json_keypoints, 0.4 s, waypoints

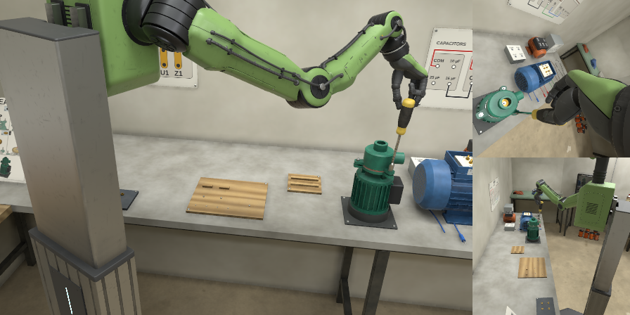R 608 -497 385, -24 -14 -96, 80 -59 -11, 15, tips 15 31 124, 23 61 125, 7 59 125, -10 40 66. Base. Camera -530 -760 767, 72 52 -46, 60 -80 2
{"arm": {"points": [636.8, -479.8, 499.9, 594.3, -486.4, 386.5, 622.0, -506.7, 382.6], "thumb": [15.3, 30.9, 124.0], "index": [23.3, 61.4, 125.1], "middle": [6.5, 59.5, 125.1], "ring": [-9.7, 40.2, 65.7]}, "base": [0.0, 0.0, 0.000]}

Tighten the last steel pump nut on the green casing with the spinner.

{"arm": {"points": [597.3, -513.9, 503.2, 602.6, -485.7, 385.9, 609.5, -511.4, 383.1], "thumb": [14.8, 36.7, 124.0], "index": [23.4, 55.0, 125.1], "middle": [6.6, 60.5, 125.1], "ring": [-9.8, 40.5, 65.3]}}
